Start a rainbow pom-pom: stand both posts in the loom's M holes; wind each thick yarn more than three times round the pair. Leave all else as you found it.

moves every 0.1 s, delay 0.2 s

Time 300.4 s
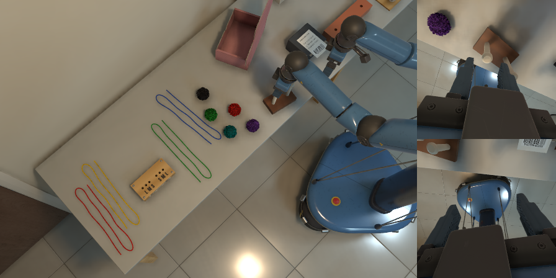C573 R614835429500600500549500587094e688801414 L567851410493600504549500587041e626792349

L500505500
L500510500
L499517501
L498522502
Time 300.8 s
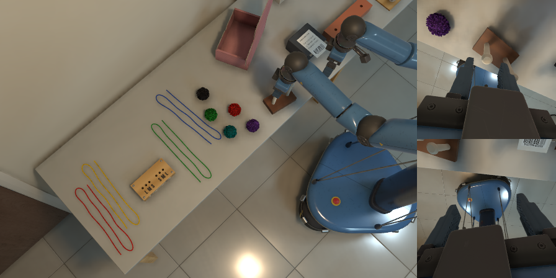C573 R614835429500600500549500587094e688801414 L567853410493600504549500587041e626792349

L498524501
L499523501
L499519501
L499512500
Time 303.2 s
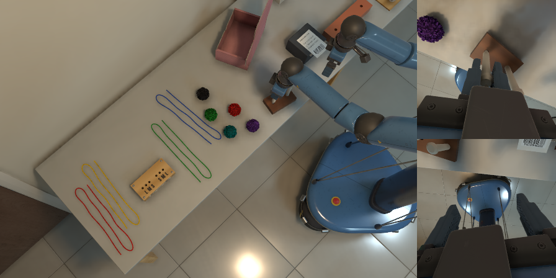C573 R614835429500600500549500587087e688801414 L566861411492600504549500587021e624791351

R485508495 L498482468
R478512493 L497488458
R470516490501500501500 L496491453
R464518489501500502500 L496491454
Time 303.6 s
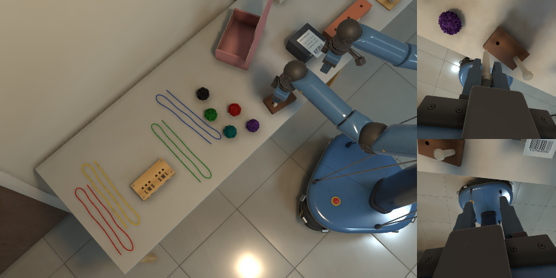C573 R608837427498600501549500587042e686801414 L565852400492600505549500587019e628794344

R462519489501500503500 L497492460
R463519489502500503500 L498494467
R469516490502500503500 L499496478
R475513493501500503500 L499498487
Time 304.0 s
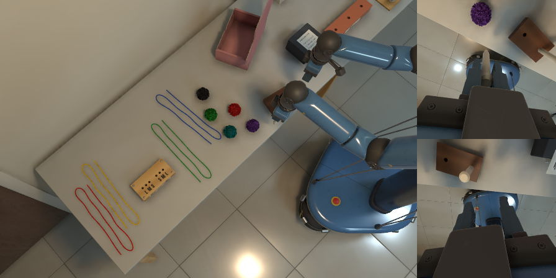C573 R592846422496600503549500587042e676797414 L564848381492600505549500587019e633799333

R482509495 L500499494
R489505497
R496502499500500501500
hold
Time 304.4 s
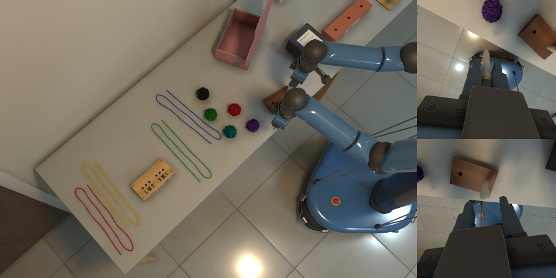C573 R582851419493600504549500587042e666793413 L564847376492600504549500587019e635800330

hold
R500499500 L500499500
hold
hold
R500499500 L500499500
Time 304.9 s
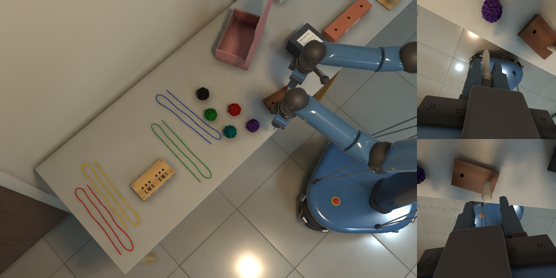C573 R582851419493600504549500587042e666793413 L564847376492600504549500587019e635800331

L500499500
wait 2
R500505500
R499511501
R498518502
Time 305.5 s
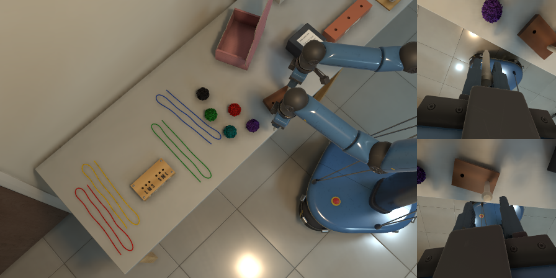C573 R582851419492600504549500587042e666793413 L563847376492600504549500587019e634800331

R498523502
R499525501
R499523501
R499518501
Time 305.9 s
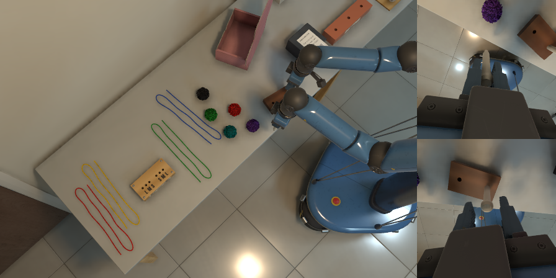C573 R581860420493600504549500587042e665792413 L563847376492600504549500587019e634800331

R499512501
R500506500
hold
hold
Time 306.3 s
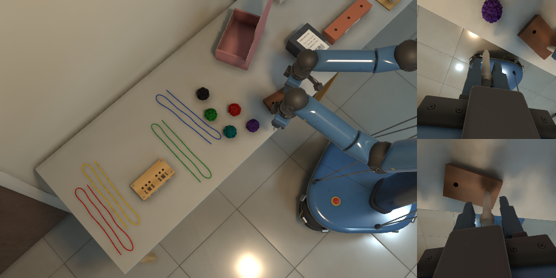C573 R581868421493600504549500587042e663791413 L563847376492600504549500587019e634800331

R500500500
hold
R500499500500500500460
R500499500500500500460
R501500500500500500460
R501500500500500500466
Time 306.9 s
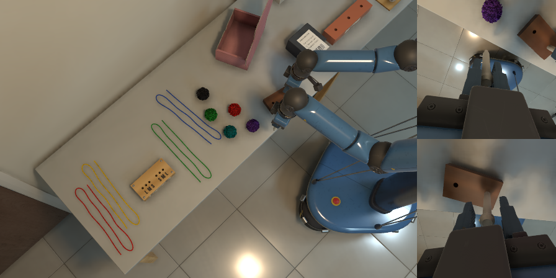C573 R580868420493600504549500587041e663791413 L563847376492600504549500587019e634800331

hold
hold
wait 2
R500496500
R500490500
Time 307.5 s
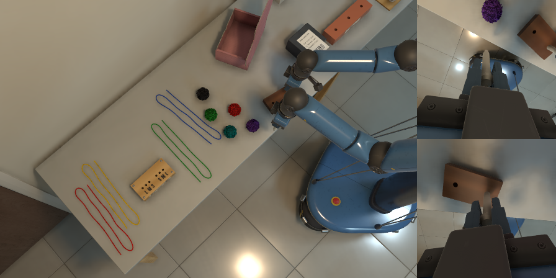C573 R581868420493600504549500587019e663791413 L563847376492600504549500587019e634800331

R500482500
R501476501
R504473505
R508474511
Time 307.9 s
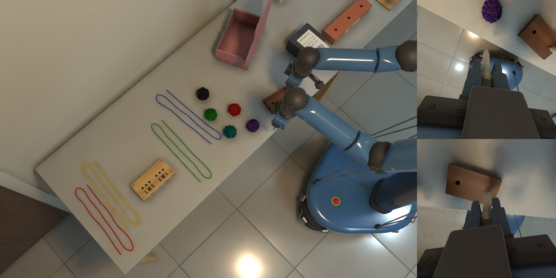C573 R581862421492600504549500587019e664791413 L563847376492600504549500587019e634800331

R514479521
R519484528
R520489528
R516492523
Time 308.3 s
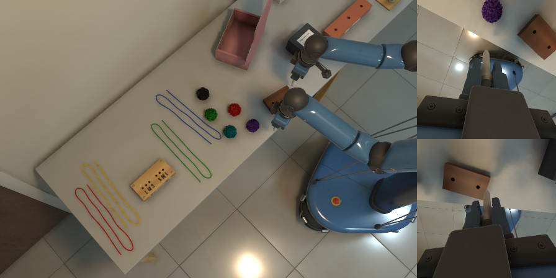C573 R585852427492600504549500587019e668794415 L563847376492600504549500587019e634800331

R511494516
R507496510
hold
hold
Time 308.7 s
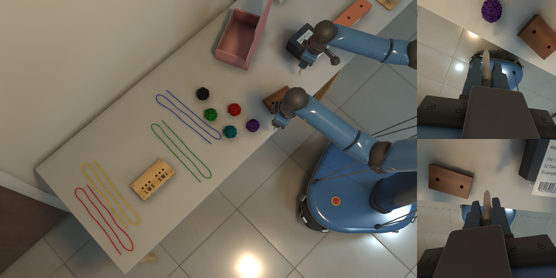C573 R592848437492600504549500587019e674796418 L564847376492600504549500587019e634800331

hold
hold
hold
B501503499
B502508498
